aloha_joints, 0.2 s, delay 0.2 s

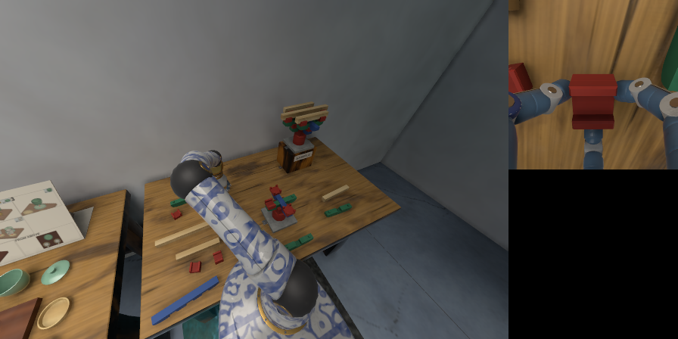R joints -33 56 -42 88 44 53 -4, 583 54 77, 1 0 -100, 94 -33 1, 36, tips 0 -28 146, 22 14 146, -20 12 146. Torso joints 575. Base. Head -24 45. Camera 15 118 802, 65 -29 -70, -41 -91 0
[-0.582, 0.976, -0.734, 1.544, 0.767, 0.919, -0.077, 0.25, 0.000, -0.028, 0.146, 0.022, 0.014, 0.146, -0.020, 0.012, 0.146, 0.575, 0.000, 0.000, 0.000, -0.422, 0.782]

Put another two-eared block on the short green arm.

[-0.506, 0.706, -0.764, 1.773, 0.596, 0.911, -0.600, 0.15, 0.000, -0.023, 0.145, 0.019, 0.008, 0.144, -0.018, 0.011, 0.145, 0.575, 0.000, 0.000, 0.000, -0.422, 0.782]
